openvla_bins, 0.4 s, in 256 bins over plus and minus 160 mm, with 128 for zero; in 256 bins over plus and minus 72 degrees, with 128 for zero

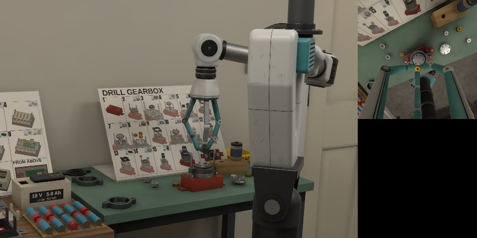R 69 83 1683, -4 98 17, 92 10 -39, 14, tips 0 -12 199, 11 8 199, -12 7 199. Base. Camera 500, 4 -98 -18

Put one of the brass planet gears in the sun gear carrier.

123 143 149 128 128 128 0 128 128 128 128 127 128 128 128 128 128 128 128
